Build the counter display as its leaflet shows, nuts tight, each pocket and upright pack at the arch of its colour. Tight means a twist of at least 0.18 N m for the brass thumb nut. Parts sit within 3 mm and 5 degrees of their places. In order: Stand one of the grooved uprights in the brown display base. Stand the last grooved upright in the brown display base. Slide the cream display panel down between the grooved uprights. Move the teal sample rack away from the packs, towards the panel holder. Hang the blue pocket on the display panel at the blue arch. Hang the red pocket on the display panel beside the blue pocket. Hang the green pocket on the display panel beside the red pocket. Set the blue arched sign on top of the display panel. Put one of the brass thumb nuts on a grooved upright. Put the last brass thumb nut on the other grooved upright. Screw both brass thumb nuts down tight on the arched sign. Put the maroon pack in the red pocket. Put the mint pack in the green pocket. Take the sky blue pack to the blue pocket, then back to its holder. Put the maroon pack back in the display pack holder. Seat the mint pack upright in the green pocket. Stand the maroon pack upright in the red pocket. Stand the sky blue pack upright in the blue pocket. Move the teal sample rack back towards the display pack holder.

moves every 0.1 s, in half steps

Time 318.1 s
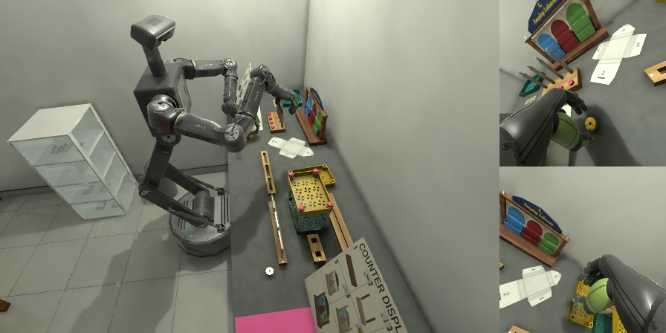C544 R532662502504600501600496508026t515526624i521567625m504567625r487568622l472570609e475649438 L486729551499600499406499465041t515481624i523425625m506425625r490460566l478461560e458653614

L496526499
L497518500
L499510501e501502496
L497504500e503496497
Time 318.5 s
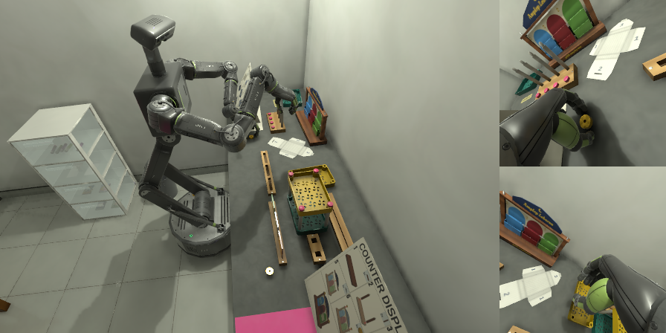C544 R532662502504600501600496508026t515526624i521567625m504567625r487568622l472570609e475649438 L485734551499600499406499465041t515482624i523425625m506425625r490460566l478461560e458656613

L499500499
hold
hold
Lt500495500i500504500m500505500
hold
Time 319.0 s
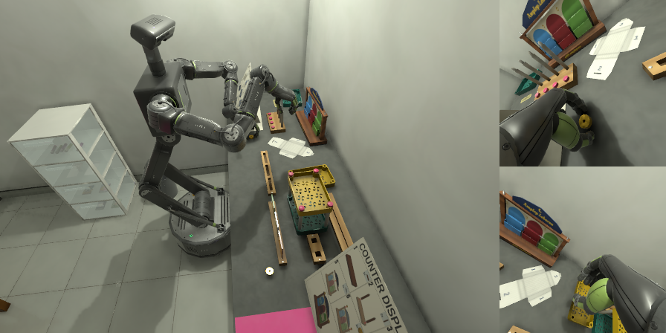C544 R532662502504600501600496508026t515526624i521567625m504567625r487568622l472570609e475649438 L486734551499600499406499465040t515481624i523426625m506426625r490460566l478461560e458656613

Li500504500m500505500
Lt500496500i500504500m500505500
Li500504500m500505500
Lt500497500i500504500m500505500
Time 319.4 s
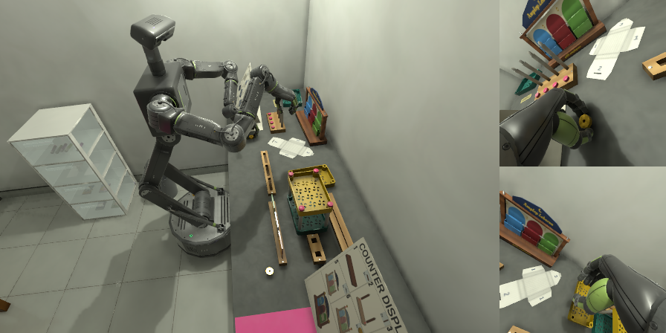C544 R532662502504600501600496508026t515526624i521567625m504567625r487568622l472570609e475649438 L486734551499600499406499465028t515475624i523432625m506433625r490460566l478461560e458656613

Lt500497500i500504500m500505500
Lt500497500i500504500m500505500
Lt500496500i500504500m500501500
Lt500501500i500504500
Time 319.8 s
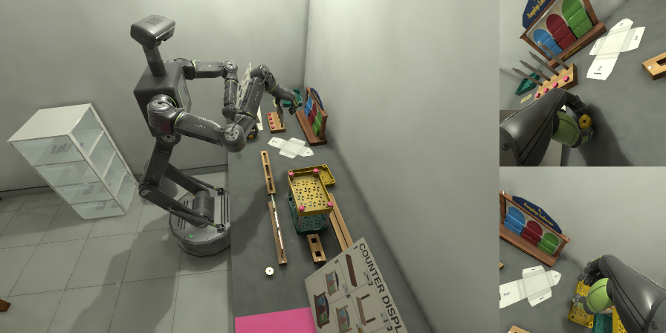C544 R532662502504600501600496508026t515526624i521567625m504567625r487568622l472570609e475649438 L486734551500600499406499465022t515474624i523436625m506436626r490460566l478461560e458656613

Li500504500
Lt500496499i500501500m500503499
Lt500489498i500502499m500506498r500500498l501500498
Lt501487497m500506498r500500497
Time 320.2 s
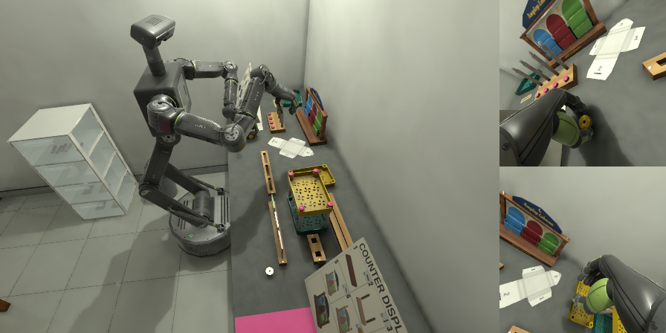C544 R533662502504600501600496508026t515526624i521567625m504567625r487568622l472570609e475649438 L486734551499600499406499465021t515474624i524438625m506437625r490460566l478461559e458656613

Lt500490498m500505498l501500497
Lt500490498i499503499m500506498r500500497
Li499504499r500500497l501500498
Ll501500498
Lr500500497l500500498
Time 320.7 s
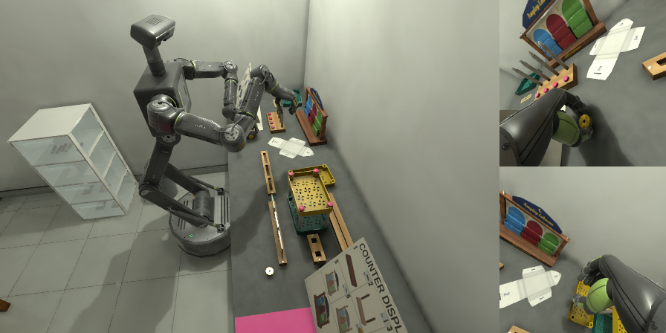C544 R532662502504600501600496508026t515526624i521567625m504567625r487568622l472570609e475649438 L486734551499600499406499465020t516472624i523438625m507437626r490460561l479461555e458656613

Ri500501500 Lt500489497l500500498
Rt499496501i500506502m500503501r500499499 Lr500499497l500500498
Rt499485503i501518503m501512503r501488493l502494499 Lr500499497l500499498
Rt500474502i502530501m502525503r502476476l505481489 Lm499507497l500499498
Rt501471499i502530498m502528502r502473457l508468468
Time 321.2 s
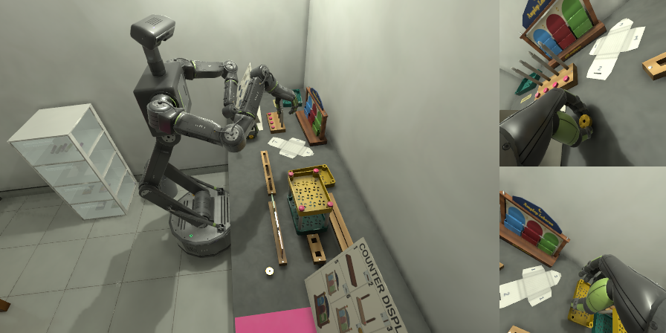C544 R532662502504600501600496508054t515512627i522584628m504579628r488555613l474562607e475649438 L486734551499600499406499465020t516472624i523437625m507437626r490459557l479460552e458656613

Rt501475496m502528498r502485453l505475458 Lr499499499l500499499
Ri501510497r502497470l503489466
Rr500501487l500500481
Ri500503499r500501497l500501495 Lr500498499l500499499
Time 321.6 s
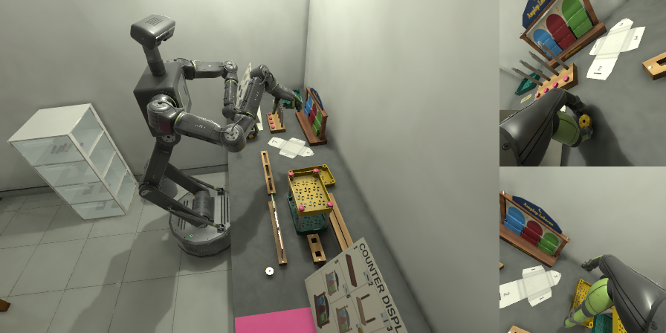C544 R532662502504600501600496508096t515488623i524603625m506606626r491540568l479538564e475649438 L486734551499600499406499465020t516472624i523438625m506437625r490458557l478459551e458656613

R497498497t500505501i500495500m500495499r499500498l500501496
R494502486500502500500t500512501i500489500m500488499 L497494500
R491506469500504500500t499514501i500489500m500489500 L497486500
R486512445500506500500t499513500m500487500 L499474499t500489497i499505498
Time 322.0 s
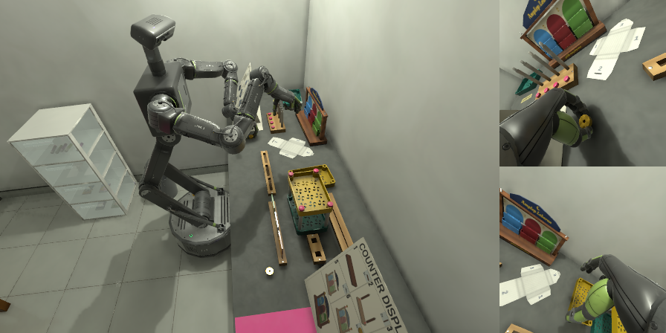C544 R532663499504600501600496506081t515498624i524593626m506596625r490540566l479539560e474650435 L485733551499600499406499465020t516472624i523438625m506437625r490457556l478458551e458655613

R480518423500508500500t500512500i500492499m500487500 L499468499t500488497
R476522409500508500500t500513500i500488500m500488500 L499468501
R475522404500510500500t500513500i500488500m500488500 L497474500
R475524402500510503500t500501500i500498500m500497500 Lt500486496m500508497
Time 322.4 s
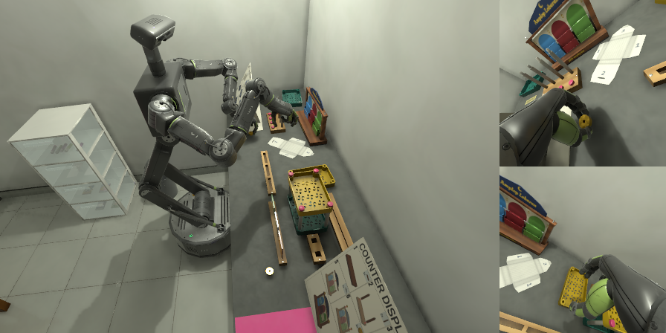C544 R527668480504600501600496500054t515513624i524581625m506582625r490540566l479539560e464653420 L485727551500600499406499465019t516472624i523438625m506437625r490457556l478458551e458652614

R476524403500510503500t500504500i500499500m500498500r500500499l500500499 L499494501
R476524403500510500500i500495500m500496500r501500500e433496431
R475524404500510500500i500495500e429488432 L499498501
R475522404500510500500t500503500i500495500r500500501
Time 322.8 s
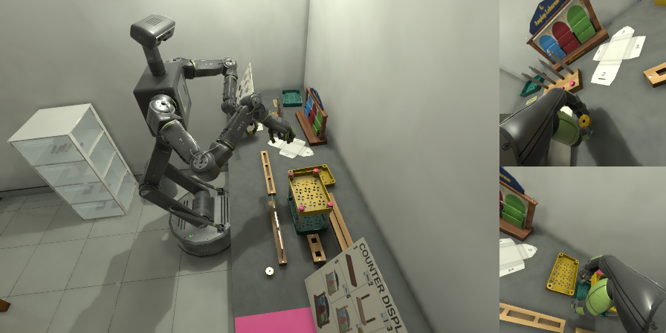C544 R522674458504600501600497492046t515517624i524577625m506577625r491540566l479539559e449653404 L486726551500600499406499465019t516472624i523438625m506437625r490457556l478458551e458652615

R475524404499510501500t500504500r499500500
R475524404499510501500t500499500i500499500l500500501
R476524406500512500500t500504500i500497500m500497500r500500499l501500500
R475524404500512500500t500499500i500499500m500499500r501500500
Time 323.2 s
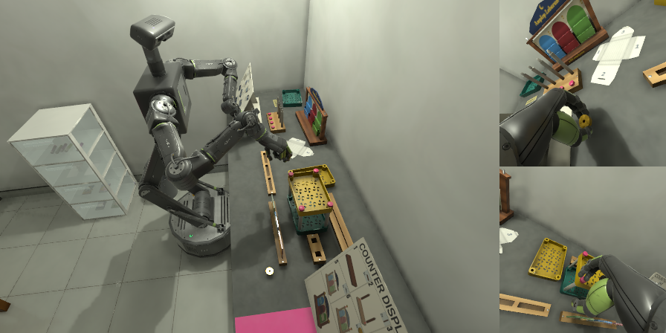C544 R517680436503600501599497484042t515518624i524575625m506575625r490540566l479539560e432648393 L485726551500600499406499465019t516472624i523438625m506437625r490457556l478458551e458652615

R476524403500510500500m500501500r501500500
R475524404500510500500i500501500m500502500
R475524404500510500500m500501500r499500500
R475522404499510501500l500500501
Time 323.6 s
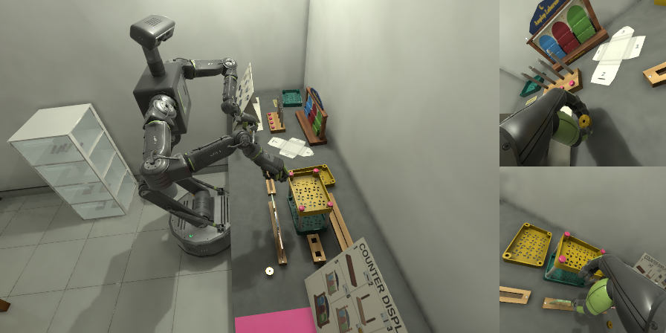C544 R512686415503600501597497477042t515518624i524575625m506576625r491540566l479539559e417638388 L485726551500600499406499465019t516472624i523438625m506437625r490457556l478458551e458652615

R476522403499512501500
R475524404500512500500
R475524404500510500500
R476524403500510500500
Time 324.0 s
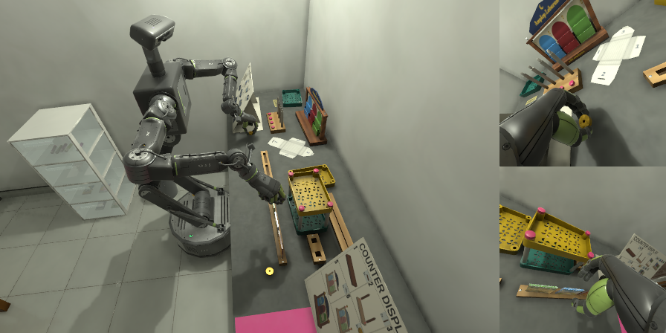C544 R507691393502600500595498469042t515518624i524575625m506576625r490540566l479539560e409629386 L486726551500600499406499465019t516472624i523438625m506437625r490457556l478458551e458652615

R475524404500510500500
R475524404500510500500
R476524406499512501500
R481532410499514501500
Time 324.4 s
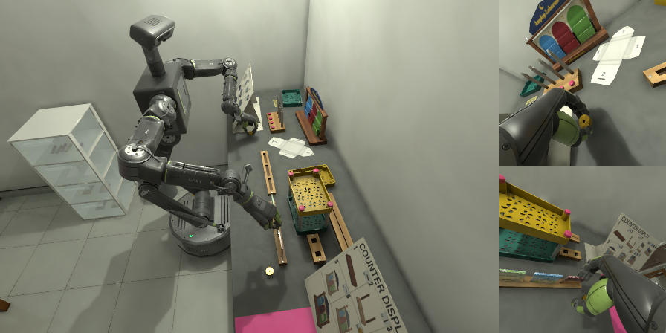C544 R502697372502600500592499461042t515518624i524575625m506576625r490540566l479539560e406626387 L485726551500600499406499465019t516472624i523438625m506437625r490457556l478458551e458652615

R487542415500516500500
R497556425499520501500
R504566435499524501500
R509572445499526501500
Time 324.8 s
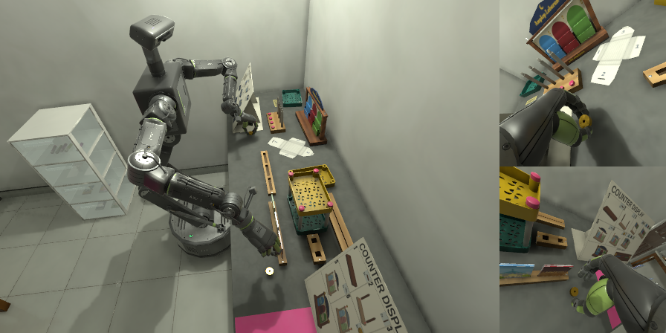C544 R501709354501600500585500448042t515518624i524575625m506576625r490540566l479539560e412634387 L485726551500600499406499465019t516472624i523438625m506437625r490457556l478458551e458652615

R510568452497524500500
R508550466497518500500
R504532479499514501500
R501512490
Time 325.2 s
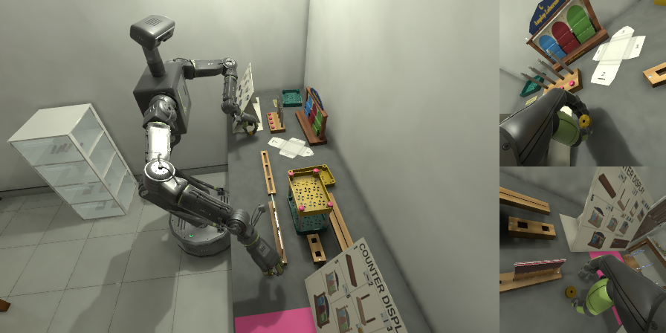C544 R503721346500600500577500436042t515518624i524575625m506576625r490540566l479539560e419645388 L486726551499600499406499465019t516472624i523438625m506437625r490457556l478458551e458652615

hold
R497496503499500499500
hold
hold
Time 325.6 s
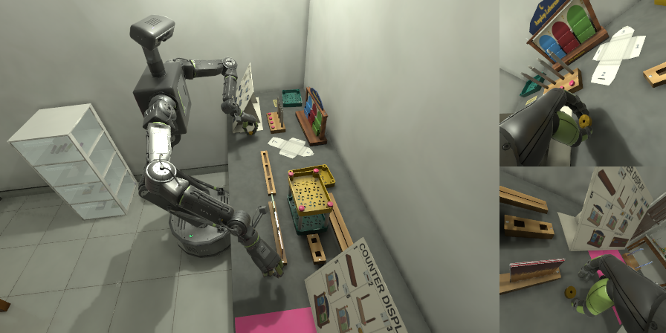C544 R503722345500600499577500436042t515518624i524575625m506576625r490540566l479539560e419645388 L485726551500600499406499465019t516472624i523438625m506437625r490457556l478458551e458652615

hold
hold
R499496504
R499496507
hold
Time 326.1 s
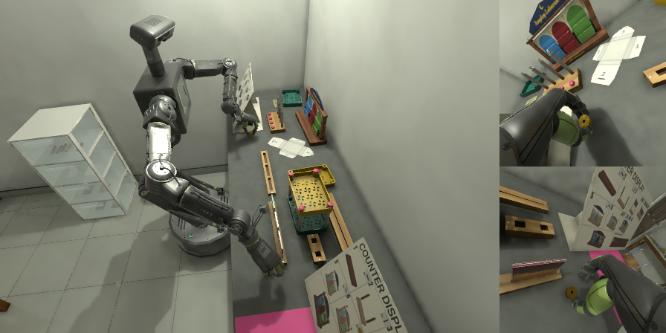C544 R503722346500600499577500436042t515518624i524575625m506576625r490540566l479539560e419645388 L486726551500600499406499465019t516472624i523438625m506437625r490457556l478458551e458652615

hold
R497504503
R496516502
R494528503
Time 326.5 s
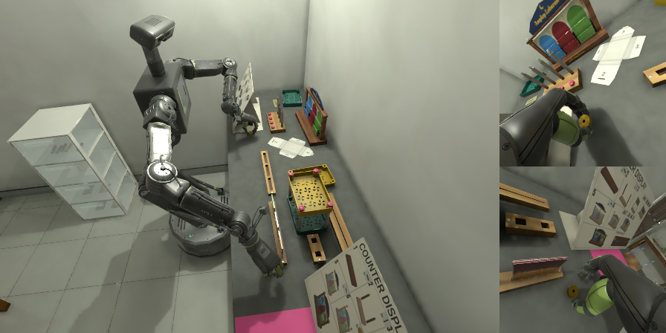C544 R503725346500600499577500436042t515518624i524575625m506576625r490540566l479539560e419646389 L485726551500600499406499465019t516472624i523438625m506437625r490457556l478458551e458652615

R494532503
R496530504
R496526502
R497518500
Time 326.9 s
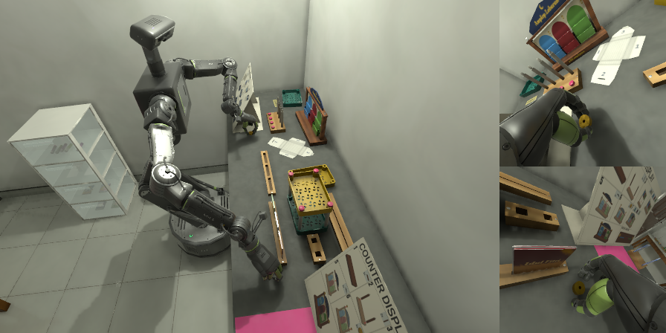C544 R503732346500600500577500436042t515518624i524575625m506576625r490540566l479539560e421650390 L486726551500600499406499465019t516472624i523438625m506437625r490457556l478458551e458652615

R499510501
hold
hold
Rt500505500i500495500m500495500
hold
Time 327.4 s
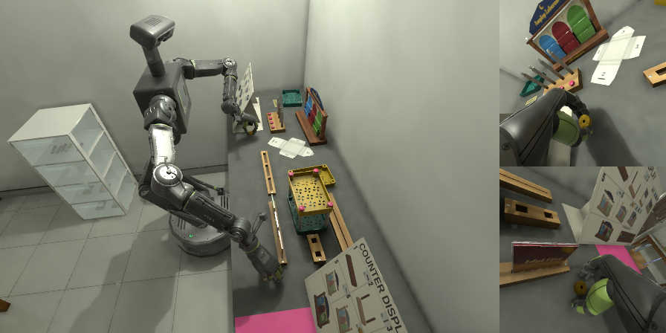C544 R503733346500600499577500436041t515519624i524574625m506575625r490540566l479539560e421651390 L485726551500600499406499465019t516472624i523438625m506437625r490457556l478458551e458652615

Rt500505500i500495500m500495500
R497498503500498500500t500505500i500495500m500495500
Rt500505500i500495500m500495500
Ri500495500m500495500
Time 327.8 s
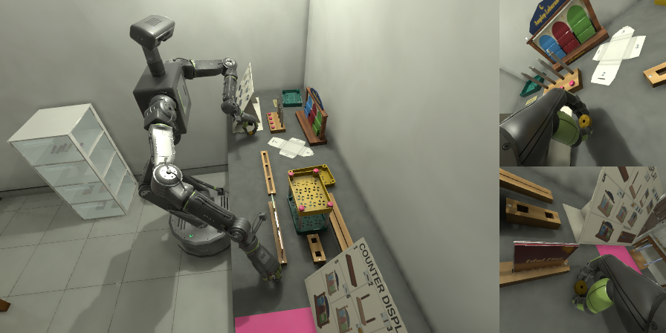C544 R503733346500600500577500436029t515524625i524567626m506568625r490540566l479539560e421651390 L485726551500600499406499465019t516472624i523438625m506437625r490457556l478458551e458652615

Rt500505500i500495500m500495500
Rt500505500i500495500m500495500
Rt500506500i500494500m500495500 Lt499487496
R499498501t500504499i500498499m500499499
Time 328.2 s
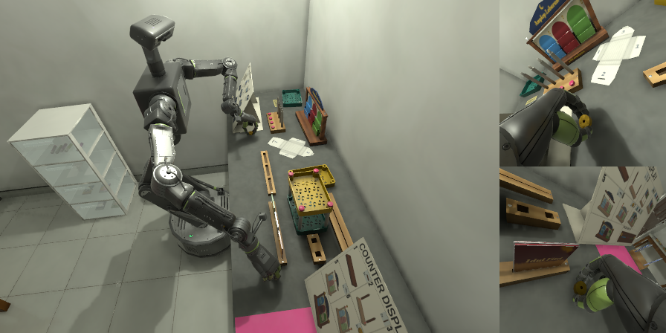C544 R503733346500600500577500436022t515526625i524563626m506563626r490540566l479539560e421651390 L485726551500600499406499465019t516472624i523438625m506437625r490457556l478458551e458652615

Rt501510497i499497498m500497498r500500499l500500499
Rt501515495i499495497m500495497r500500497l500500497
Rt501517495i499493498m500494498l501500497
Rt501515496r500500497
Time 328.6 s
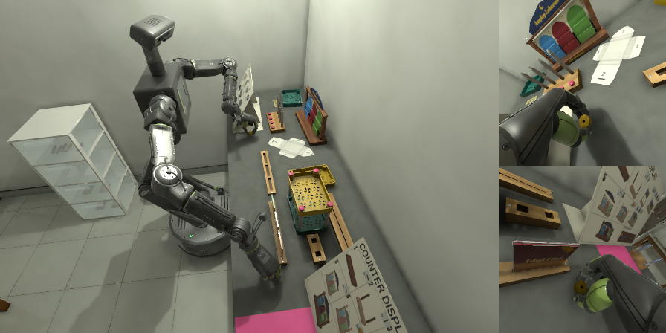C544 R503733346500600500577500436020t515528624i524563625m506563625r490540564l479539557e421651390 L486726551499600499406499465019t515472624i523438625m506437625r490457556l478458551e458652615

Rr500500497l501501497
Rt501509498i499494498m500495498
Rr500500497
R497496503r500501497l500500498 L499496501
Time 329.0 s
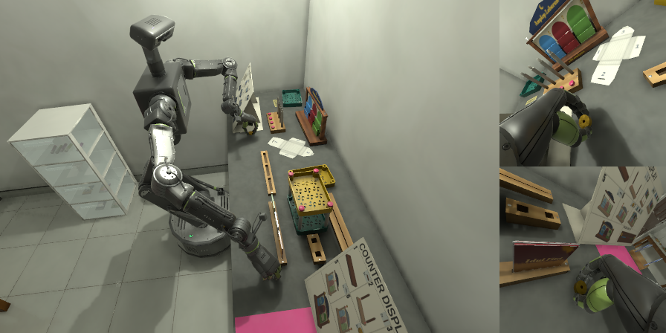C544 R503733346500600500577500436020t515528624i524563625m506563625r490540561l479540555e421651390 L485726551500600499406499465019t515472624i523438625m506437625r490457556l478458551e458652615

R497492503t501510498l500500498 L507488501500496500500
R497486503 L518474498500492500500
R497470506i499495499r500501498l500501498 L532454495500486500500e515474484
R496456513499496499500 L545438493499480499500e519464480
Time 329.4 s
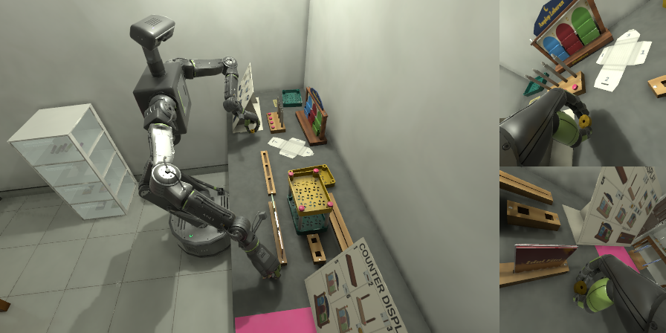C544 R503730346500600499577500436021t515527624i524563625m506563625r490541558l479540553e420649390 L490721550499600499409499459019t515472624i523438625m506437625r490457556l478458551e460649613

R488446530500488500500 L555428492499476499500e522462471
R480440550500482500500t502511497r500501499l500501499 L558422491500474500500
R475436567500476500500t502512497i499494498 L559420493500474500500
R475438584501472499500t502514497i499493498m499494498 L558422497500476500500
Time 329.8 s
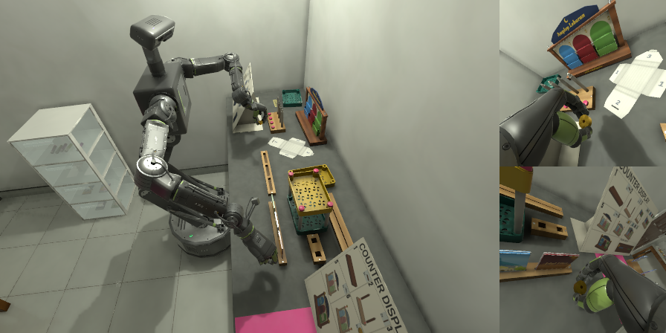C544 R499718356500600499585499447020t515528624i524563625m506563625r490542557l478542551e412636387 L503705548500600499418499443019t515472624i523438625m506437625r490457556l478458551e464641607

R488440591501474499500t501515496i498492498r499501499 L553428511500478500500
R502446593501476501500e479472499 L549436530500482500500e506464494
R518450594501480501500 L542448554500486500500e495468517
R528452595500482500500t501514496 L536454573500490500500e483474536
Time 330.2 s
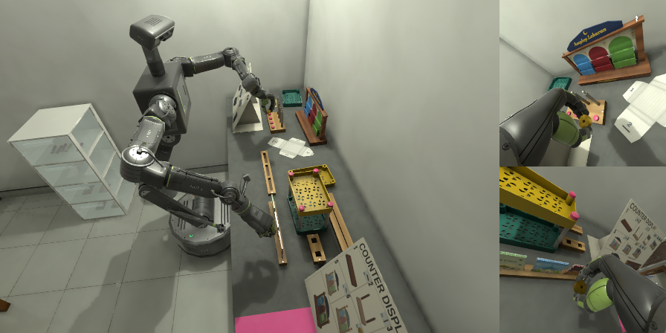C544 R500707375500600499593499463020t515528624i523563626m506563625r489543556l478542551e407627386 L514691554499600499427499432019t515472624i523438625m506437625r490457556l478458551e465634607

R531454595500484500500 L530460584499492499500e477476544
R532452597501484501500 L529460588500492497500
R532450594501484499500 L529458588501492499500t501487496i500504499m500509496
R532454594501484499500 L530460587500492500500
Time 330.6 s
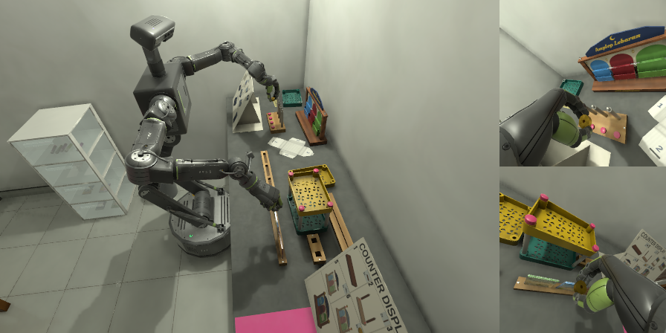C544 R507697396501600499597499474020t515528624i523563626m506563625r489543556l478542551e410632386 L522683573500600499431499427019t515472624i523438625m506437625r490457556l478458551e459630617

R532456594500484500500 L532460585500492500500
R532454594500484500500 L530460587500492500500
R532454591500484500500 L529462583500492500500e485484519
R531454593500482500500 L526466574501492499500e486482514
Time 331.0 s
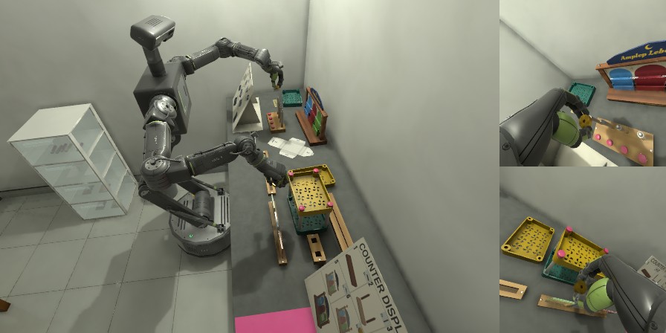C544 R515688416500600499599500486020t515528624i523563626m506563625r489543556l478542551e420641388 L529675591499600499436498423019t516472624i524438625m507437625r490457556l478458551e454627623

R531456590500484500500 L518474556
R526460580500486500500 L509484537500496500500
R518468559500490500500 L503488517
R511478538500494500500 L497494506
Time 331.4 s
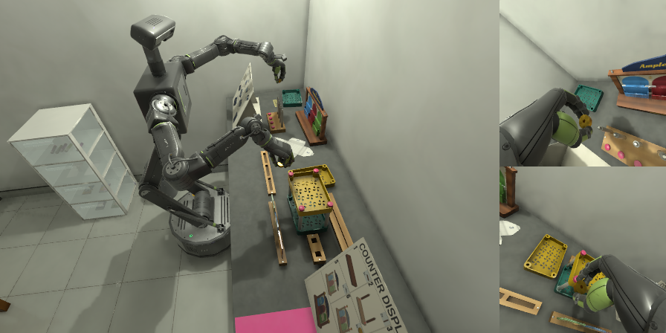C544 R521680433500600499600500496020t515528624i523563626m506563625r489543556l478542551e433649394 L532671600499600499438499421019t516472624i524438625m507437625r490457556l478458551e453625624

R505490518
R499496507501498499500 L497498500
R496498502
Rt500513496i499491497
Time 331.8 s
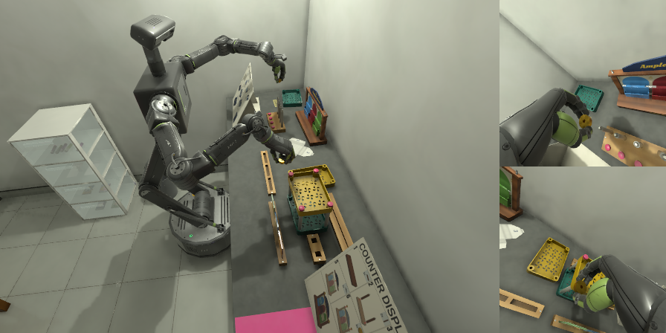C544 R522679435500600500600500498020t515528624i523563626m506563625r489543556l478542551e435650395 L532671600500600499438499421019t516472624i524438625m507437625r490457556l478458551e453625625

hold
hold
L497498503
hold
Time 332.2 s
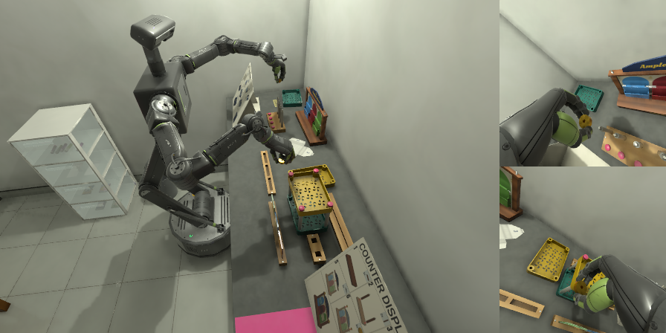C544 R522679435500600500600500498020t514528624i524563625m506563625r489543556l478542551e435650395 L532671600500600499438499421019t516472624i524438625m507437625r490457556l478458551e453625625

L497498503
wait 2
B502500500
B510500500
B521500500
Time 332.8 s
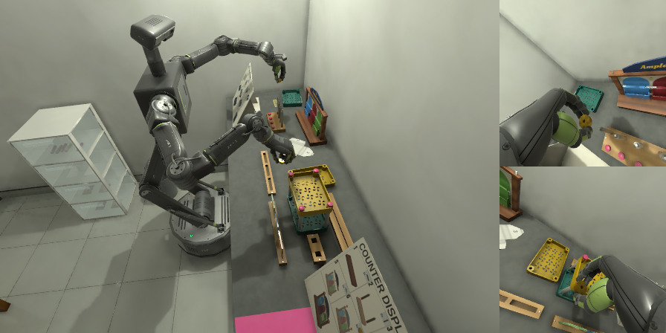C544 R523678435501600500600499498020t514528624i524563625m506563625r489543556l478542551e437650395 L533671600500600499438499421019t516472624i524438625m507437625r490457556l478458551e455625625

B532500501
B540500501
Lt501487497m499509496 B546500501
B548501501
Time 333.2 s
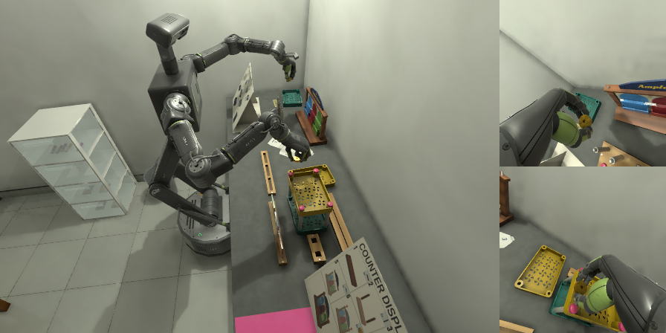C544 R540679437500600500600500498020t514528624i524563625m506563625r489543556l478542551e454650397 L550671602500600499439499421019t516472624i524438625m507437625r490457556l478458551e471625626

B549501501
B546500500
B540500500
B532500501
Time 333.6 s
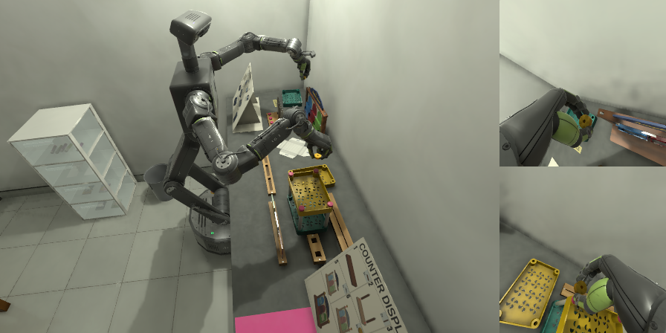C544 R561679440500600500600500499020t514528624i524563625m506563625r489543556l478542551e473649398 L570672605499600499439499421019t516472624i524438625m506437625r490457556l478458551e490625629

B523500501
B512500500
hold
hold
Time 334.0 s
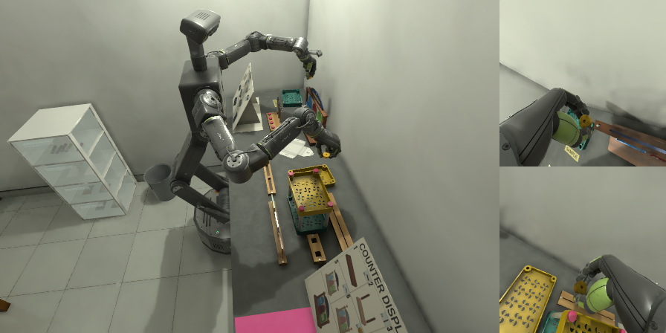C544 R567679440500600500600500499020t514528624i524563625m506563625r489543556l478542551e479649399 L576671605499600499439499421019t516472624i524438625m506437625r490457556l478458551e497625630

hold
hold
hold
hold
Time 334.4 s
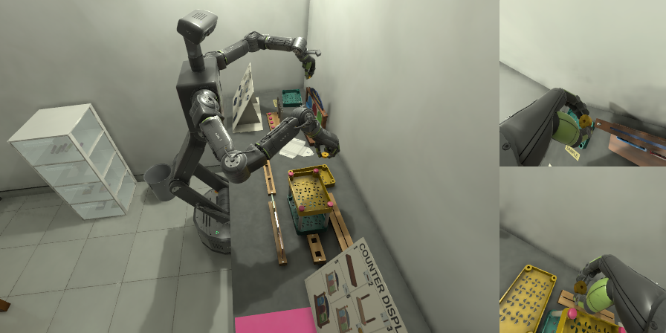C544 R566679440500600500600500499020t514528624i524563625m506563625r489543556l478542551e480650399 L576671605500600499439499421019t516472624i524438625m506437625r490457556l478458551e497625629

hold
hold
hold
hold
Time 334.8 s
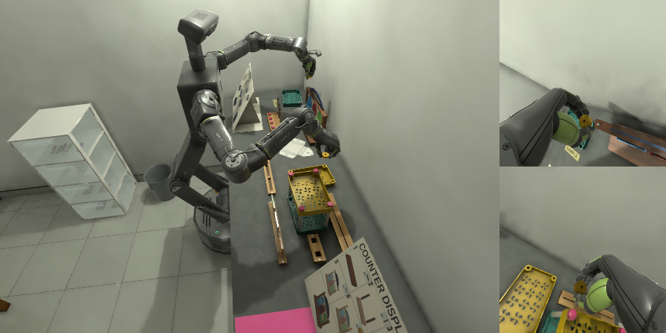C544 R566679440501600500600499499020t514528624i524563625m506563625r489543556l478542551e480649399 L576671605500600499439499421019t516472624i524438625m506437625r490457556l478458551e497625629

R502498516500498500500 L499506501
R505498532500494500500 L500514500
R510496556500488500500 L503524500t499486496m500508497
R513494576500484500500 L503528500
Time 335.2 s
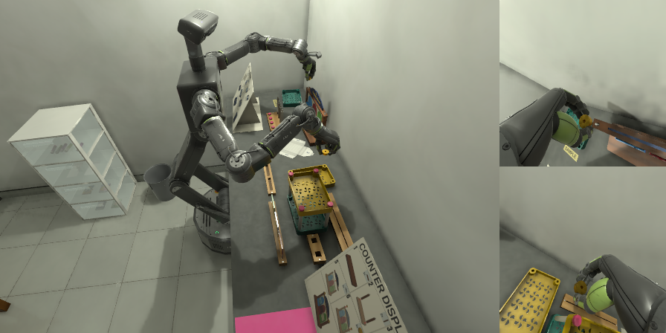C544 R568679447500600500600500503020t514528624i524563625m506563625r489543556l478542551e484652402 L576674605500600499439499421019t516472624i524438625m506437625r490457556l478458551e497627629

R516494590499480499500 L500524500
R518496594499480499500 L499516501
R518496597500480500500 L496508502
R518496597500480500500
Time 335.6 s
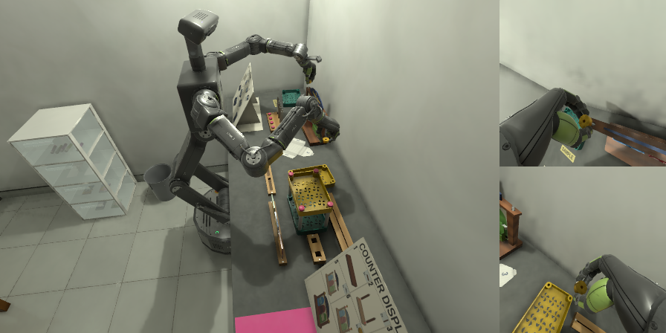C544 R573679467500600499598500518020t514528624i524563625m506563625r489543556l478542551e497656412 L577679605500600499439499421019t516472624i524438625m507437625r490457556l478458551e498629629

R518496597500480500500t502514496
R517494596500480500500
R518494597499478499500
R519496596500478497500e547494564
